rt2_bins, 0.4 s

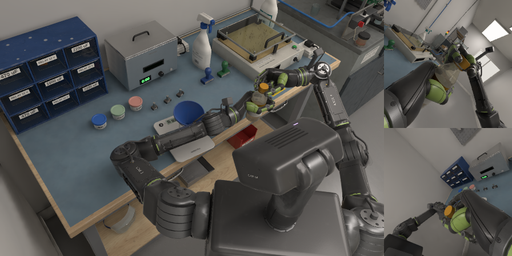R 485 6 310, -84 53 -13, 54 84 -1, 11, tips 16 29 122, 17 65 123, 7 45 61, -10 42 56, -22 41 51. L 504 -44 237, 3 -100 -7, -99 -2 -10, 0, tips 21 -41 117, 21 -51 120, 5 -40 118, -11 -46 118, -27 -61 109. Camera -297 184 1004, 65 3 -76, 10 -99 5

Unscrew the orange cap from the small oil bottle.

0 128 128 128 128 128 128 145 127 123 129 127 133 129 127 129 139 128 127 132 129 128 131 128 128 128 128 128 128 255 128 128 128 128 128 128 128 128 128 128 128 128 128 128 128
